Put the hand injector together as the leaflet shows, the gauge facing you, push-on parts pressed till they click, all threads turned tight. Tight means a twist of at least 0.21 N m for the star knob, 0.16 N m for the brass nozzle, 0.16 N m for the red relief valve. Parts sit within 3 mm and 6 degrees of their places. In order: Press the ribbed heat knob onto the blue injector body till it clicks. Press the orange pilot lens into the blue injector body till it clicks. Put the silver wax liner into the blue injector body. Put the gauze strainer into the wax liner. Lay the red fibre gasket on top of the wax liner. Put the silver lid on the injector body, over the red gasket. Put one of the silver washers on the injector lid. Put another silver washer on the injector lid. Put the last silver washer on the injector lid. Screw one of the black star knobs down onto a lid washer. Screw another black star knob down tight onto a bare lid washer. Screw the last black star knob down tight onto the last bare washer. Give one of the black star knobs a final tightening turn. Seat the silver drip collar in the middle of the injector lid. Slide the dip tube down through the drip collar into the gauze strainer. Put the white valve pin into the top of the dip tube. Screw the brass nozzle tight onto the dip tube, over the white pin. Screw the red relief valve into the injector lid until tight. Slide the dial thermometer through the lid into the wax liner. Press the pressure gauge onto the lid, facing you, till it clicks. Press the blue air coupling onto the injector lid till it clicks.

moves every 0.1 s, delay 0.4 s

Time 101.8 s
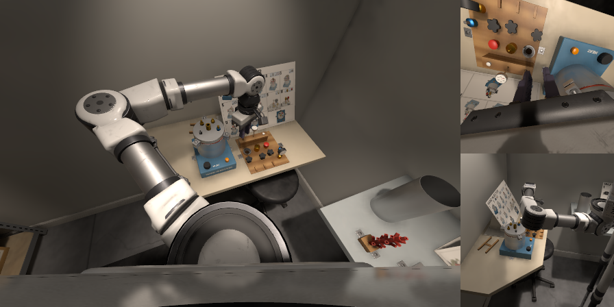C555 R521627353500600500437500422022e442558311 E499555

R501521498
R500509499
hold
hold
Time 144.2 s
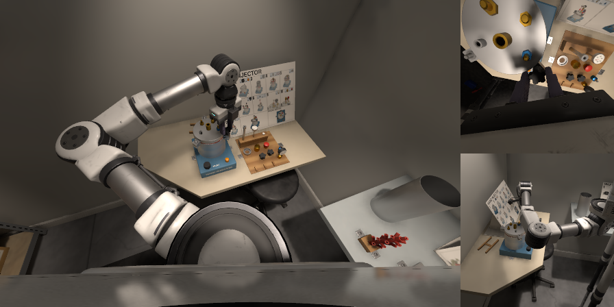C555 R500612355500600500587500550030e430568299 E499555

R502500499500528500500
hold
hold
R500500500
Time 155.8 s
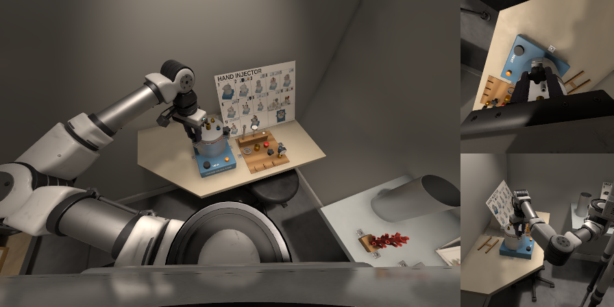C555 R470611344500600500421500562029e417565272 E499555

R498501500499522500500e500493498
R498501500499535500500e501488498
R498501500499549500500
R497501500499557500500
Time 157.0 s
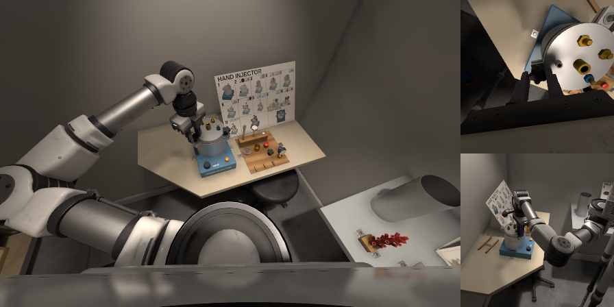C555 R470611344500600500570500571029e417566271 E499555

R499501502500555501500
R499501502500536501500
R499501502500515501500
hold
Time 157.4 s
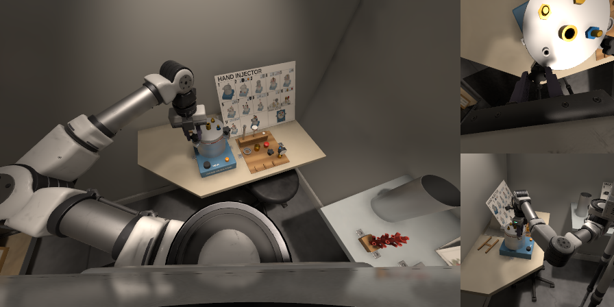C555 R469611344500600500600500497029e417565271 E499555

hold
R500500500500500500500
hold
hold
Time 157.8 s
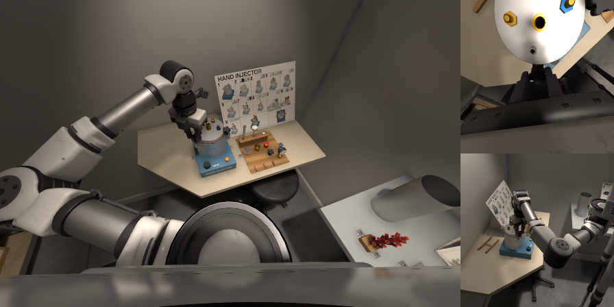C555 R469611344500600500594500465029e417567272 E499555

hold
R500500501500500500510
R500500501500500500507
hold
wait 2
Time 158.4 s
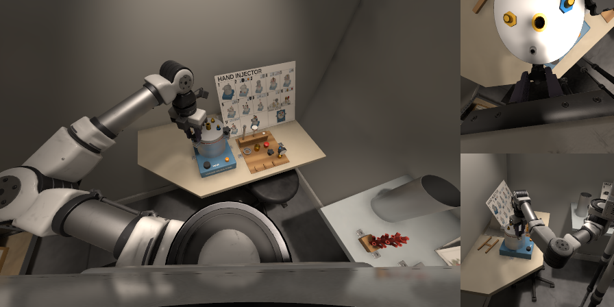C555 R469611344500600500593500464029e417567272 E499555

hold
R500500499500498500500
R500501500500481501500
R499501501500460501500
R500500501500446501500
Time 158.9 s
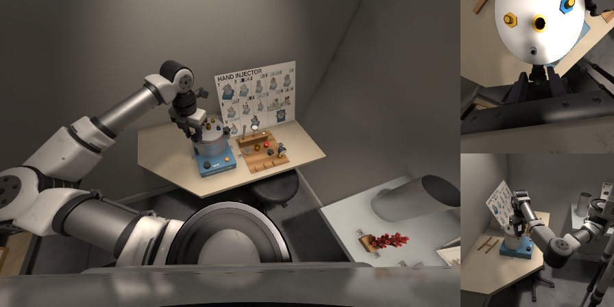C555 R469611344500600500593500464036e417567272 E499555

R500500500501443500500
R500500500501442500500
R500500500500442500500
R500500499500442500500
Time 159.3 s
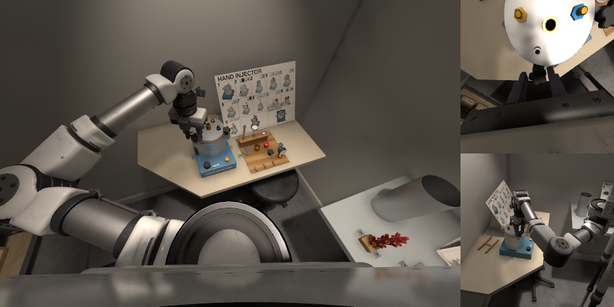C555 R469612344499600500600501499036e417564272 E499555

R501500500500443500500
R501500499500442500500
R501500500500442500500
R500500500501442500500
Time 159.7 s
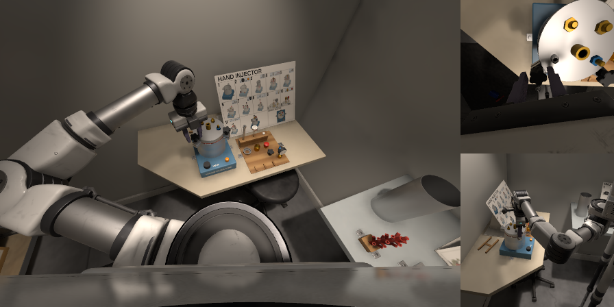C555 R469612344499600499562501578036e418558271 E499555

R500500500501442500500
R500500499500442500500
R501500499500443500500
R501500500500443500500
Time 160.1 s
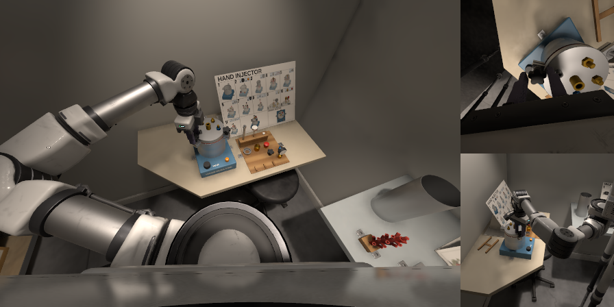C555 R469612344500600499486501599036e419552270 E499555

R500500500500442501500e501497500
R500499500500442501500
R501500500500442500500e498507501
R500500500500442500500e498504499
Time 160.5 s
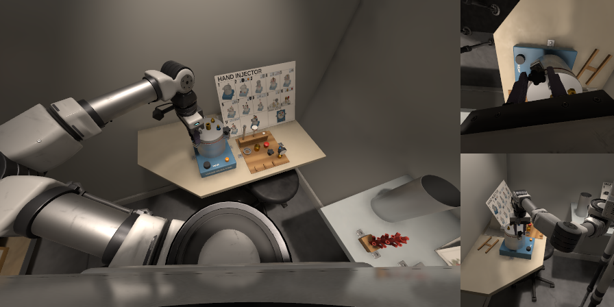C555 R470612344500600499425501567036e421546268 E499555

R500500500501442500500e500500499
R500500500501442501500e499502499
R501500499500442501500
R500500500500443500500e500499499
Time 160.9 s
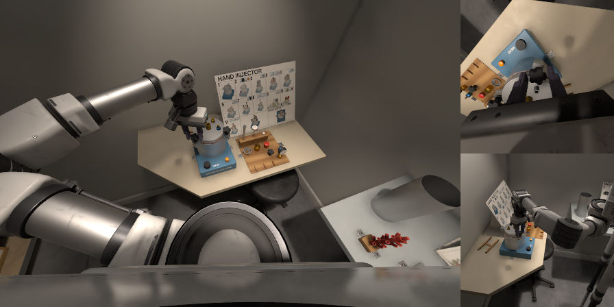C555 R470611344501600499400501492036e421547269 E499555

R500500500500443500500e499502500
R500500500500442500500
R500500500500442500500e502496500
R500500500500442501500e500500500
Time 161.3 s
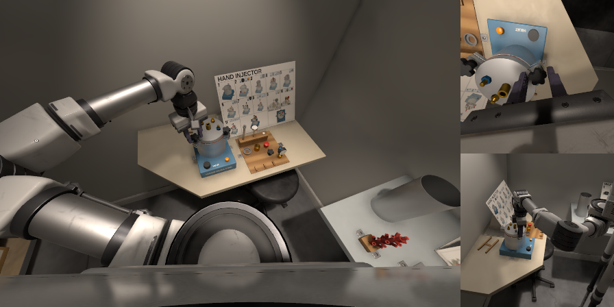C555 R470612344500600500445500416036e421546268 E499555

R501500500500444500500
R500500500500460500500
hold
R500500500500496500500
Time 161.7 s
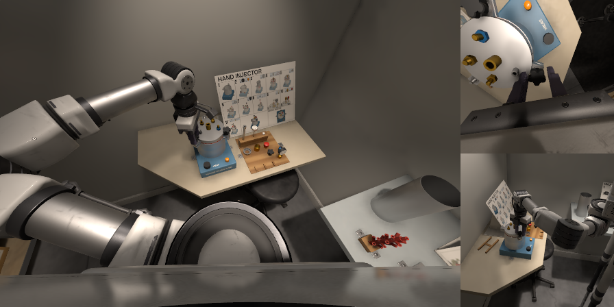C555 R470611344500600500523500403036e421546268 E499555

R500500500
hold
R500500500500500500463
R500500500
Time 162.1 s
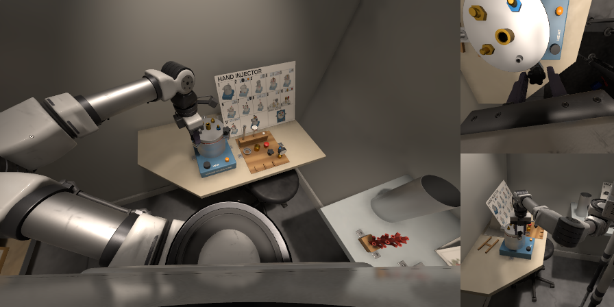C555 R470612344500600500555500417036e422544268 E499555

hold
hold
hold
hold
R500500499500509500500e498507501
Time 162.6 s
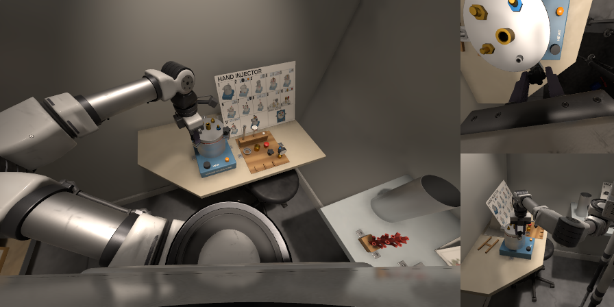C555 R470612344500600500555500417029e422544268 E499555

R500500499500529500500
R500500499500548500500
R500500499500557500500
R499500499500558500500
R499500500500558500500
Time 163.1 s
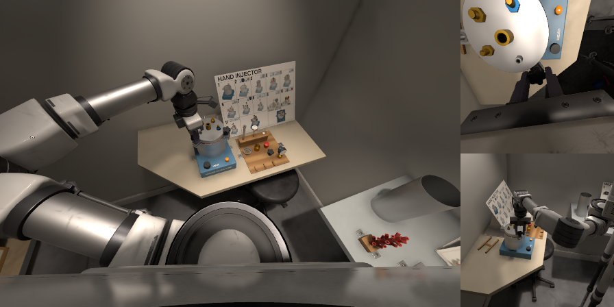C555 R470612344500600500541500409029e421546268 E499555

R499500500500559500500e496519503
R499500500500558500500
R499500500500552500500
R499500500500539500500
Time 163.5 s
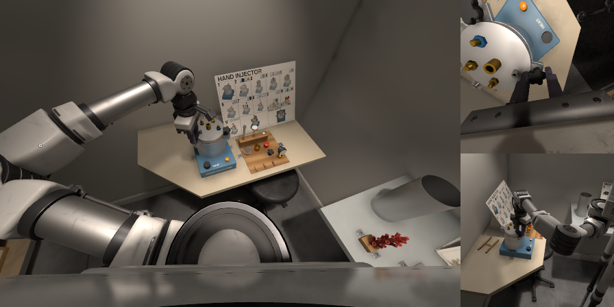C555 R470612344500600500464500407029e419552269 E499555

R500499501500526500500
R500499501500520500500
R500499501500519500500
R500499501500519500500
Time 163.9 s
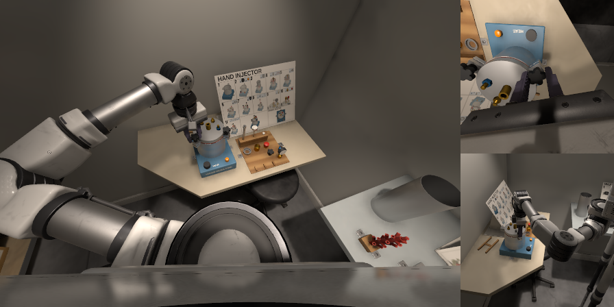C555 R469612344501600500412501452029e418558269 E499555

R500499501500525500500
R500499501500539500500
R500499501500551500500
R500499501500556500500e499515504
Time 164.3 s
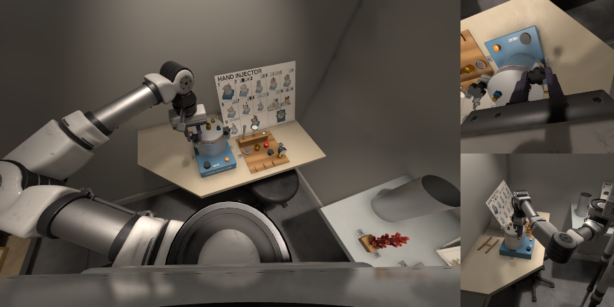C555 R469612344501600500402501482029e418560270 E499555

R500499501500558500500
R500499501500558500500e501502503
R501499501500558500500e501491500
R501499501500558500500
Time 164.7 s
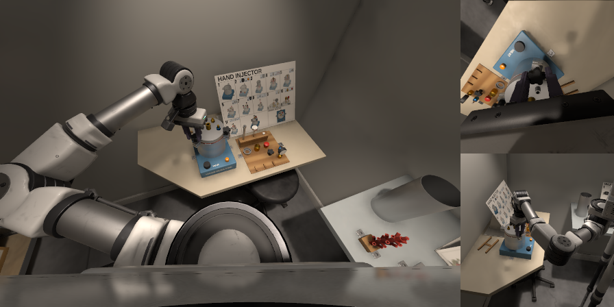C555 R469612344501600500413501549029e417564271 E499555

R501499501500558500500
R501499501500558500500e501506504
R501499501500552500500e501490499
R501499500500539500500
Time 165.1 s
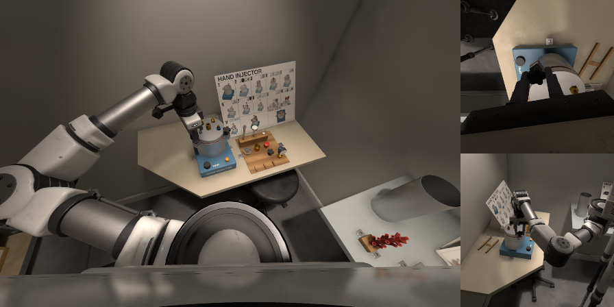C555 R469612344500600500476500597029e417565271 E499555

R501499500500526500500
R501499500500520500500
R501499500500519500500
R501499500500519500500
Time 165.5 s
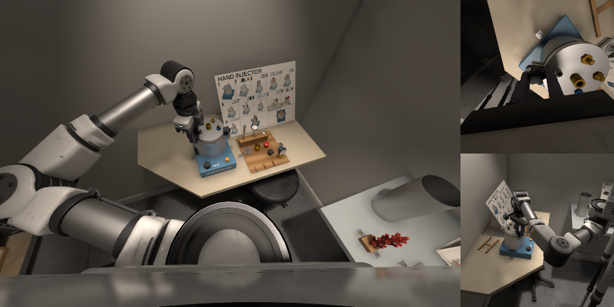C555 R470612344500600500539500592029e417563271 E499555

R501499500500525500500
R501499500500539500500
R501499500500551500500e500499500
R501499499500557500500e501491499
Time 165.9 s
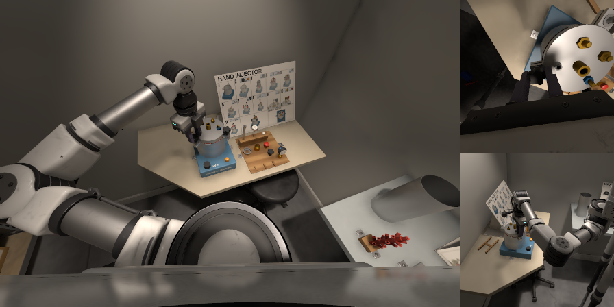C555 R470612344500600500562500578029e417565272 E499555

R501499499500558500500
R501499499500558500500
R501499499500549500500
R501499499500529500500
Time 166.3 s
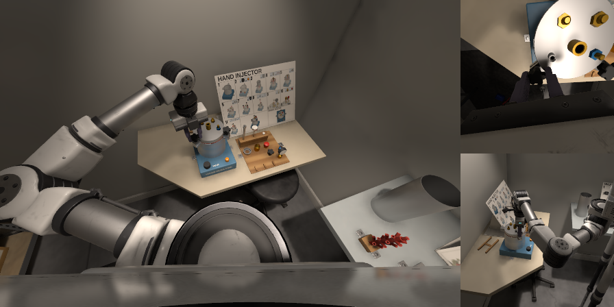C555 R470612344500600500598500519029e417565272 E499555

hold
hold
hold
R500499500500500500510
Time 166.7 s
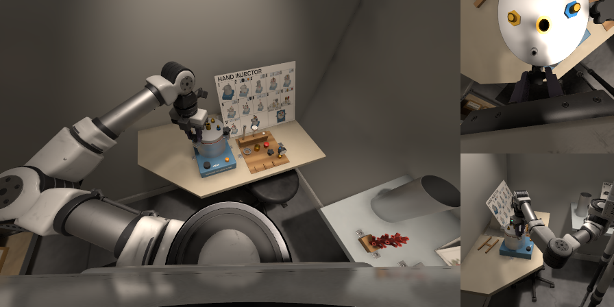C555 R470612344500600500594500466029e417568272 E499555

R500499500500500500507
hold
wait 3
R500500500500491500500
R500500499500469500500
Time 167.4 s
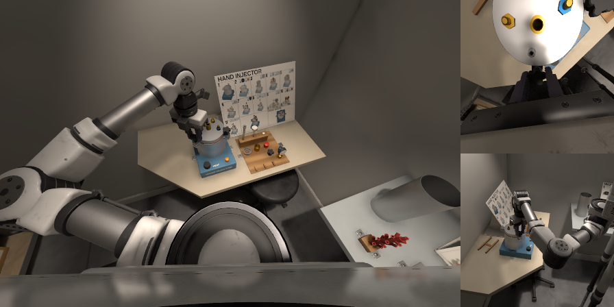C555 R470612344500600500593500464037e417568272 E499555

R500500499500450500500
R500500500500442500500
R500500500500440500500
R500500500500440500500
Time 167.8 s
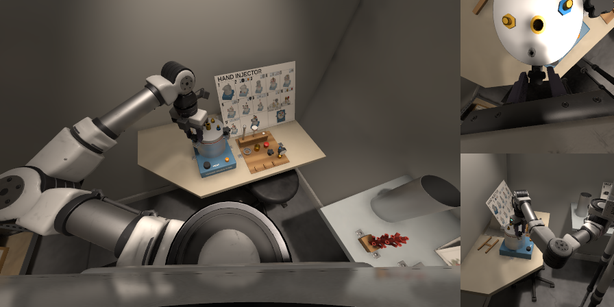C555 R470612344500600500598500480036e417567272 E499555

R500500500500440500500
R500500500500440500500
R500500500500440500500
R500500500500440500500
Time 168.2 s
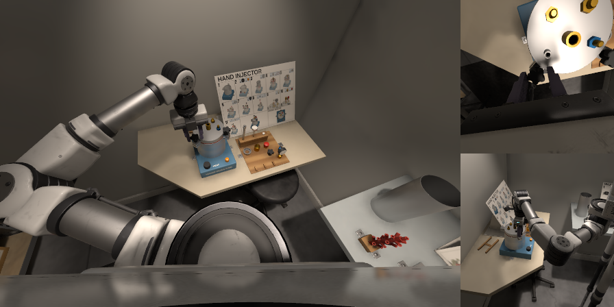C555 R470612344500600500581500559036e418562271 E499555

R500500500500440500500
R500500500500440500500
R500500499500440500500
R500500499500440500500
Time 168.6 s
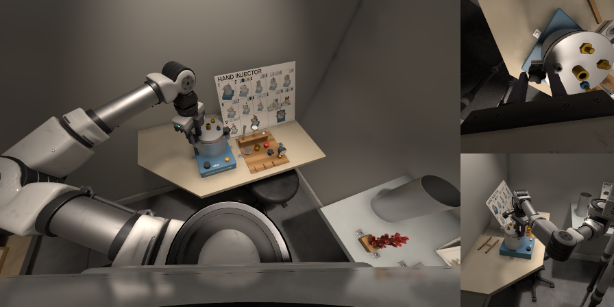C555 R470612344500600500521500598036e419556270 E499555

R500499500500440500500
R500499500500440500500e502493498
R500500500501440501500e501497499
R500500500500440501500e501497499
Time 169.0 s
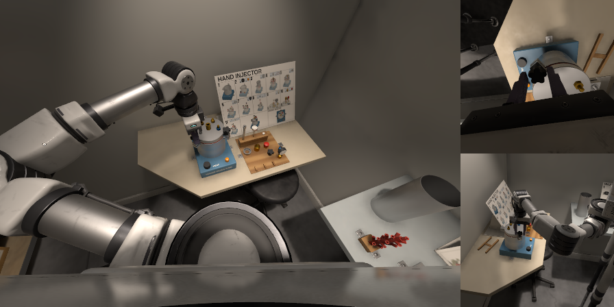C555 R470612344500600499433501574036e420549269 E499555

R500500500500440500500e500501500
R500500500500440500500e500499499
R500500500500440500500e498505500
R500500500500440501500e500501501
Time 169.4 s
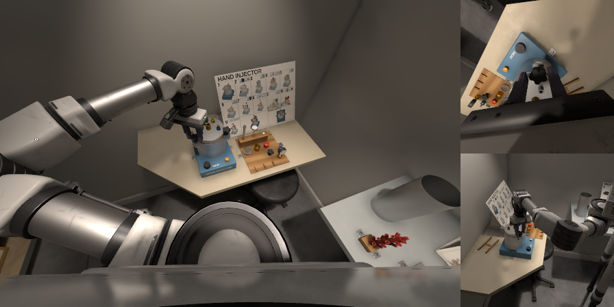C555 R470612344500600500400500500036e421546268 E499555

R500500500500440501500e501497499
R500500500500440501500e500500500
R500499500500449500500
R500500500500471500500
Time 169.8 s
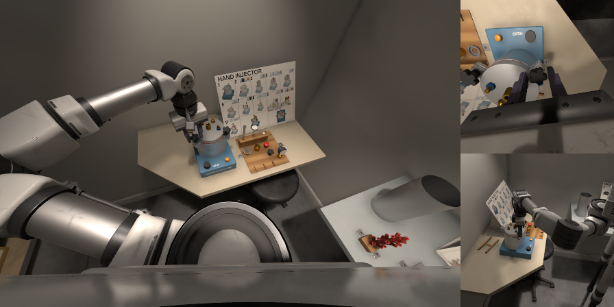C555 R470612344501600500433500425036e421547268 E499555

R499500500500490500500
hold
hold
R500500500500500500463
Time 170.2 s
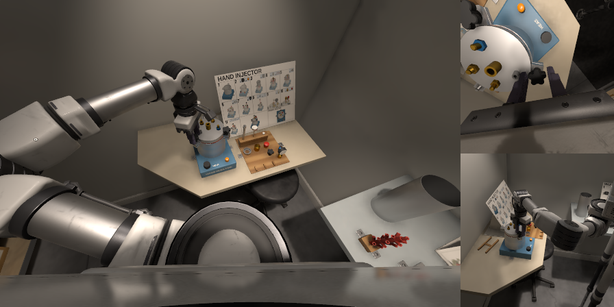C555 R470611344501600500492500400036e421545268 E499555

hold
hold
hold
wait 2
R500500500500502500500
